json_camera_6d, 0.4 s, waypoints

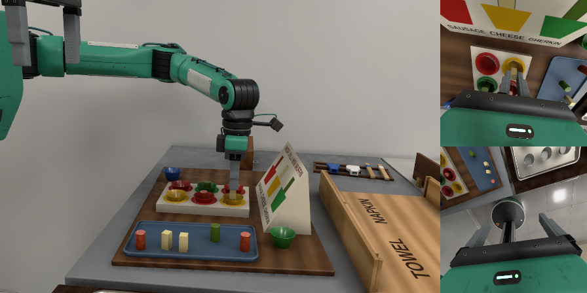R -247 -131 550, -4 97 25, -18 24 -95, 110. L 33 86 896, -4 97 25, -6 25 -97, 14. Base. Camera 386, 4 -97 -25
{"right": {"position": [-0.247, -0.131, 0.550], "rotation": [0.983, 0.084, -0.162, -0.178, 0.239, -0.954], "gripper": 0.110}, "left": {"position": [0.033, 0.086, 0.896], "rotation": [0.997, 0.058, -0.050, -0.063, 0.245, -0.967], "gripper": 0.014}, "base": [0.000, 0.000, 0.000]}

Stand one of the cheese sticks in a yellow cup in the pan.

{"right": {"position": [-0.247, -0.131, 0.550], "rotation": [0.983, 0.085, -0.162, -0.178, 0.239, -0.955], "gripper": 0.110}, "left": {"position": [0.031, 0.106, 0.900], "rotation": [0.997, 0.055, -0.051, -0.062, 0.239, -0.969], "gripper": 0.029}, "base": [0.000, 0.000, 0.000]}
